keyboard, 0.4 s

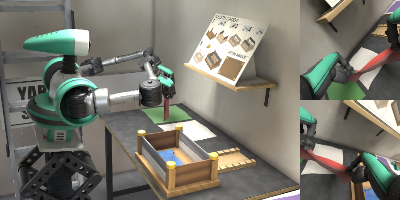R 95 611 1766, 2 99 12, 100 -1 -3, 0, tips 13 46 120, 22 42 123, 7 57 123, -10 43 56, -22 41 51. L 104 613 1931, 0 99 -11, -100 0 2, 0, tips 13 -49 118, 22 -41 122, 5 -55 122, -10 -43 56, -22 -42 51. Base. Camera 1660, 1 34 94, 100 -2 0

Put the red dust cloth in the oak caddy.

R> a8 r25 s45 q4 L> a21 r26 s46 q4
